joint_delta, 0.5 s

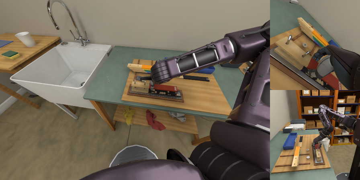R joints 125 46 -132 136 59 -74 114, 435 -167 924, 0 0 -100, 94 -35 0, 29, tips 12 18 104, 20 59 106, 6 60 105, -8 34 48, -18 35 43. Torso joints 590. Base. Camera 125 -16 1304, 61 -11 -79, -18 -98 0

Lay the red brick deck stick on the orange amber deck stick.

R582508522489601497436486t501517495i499490498m500491497r500501499l500500500 B500500500
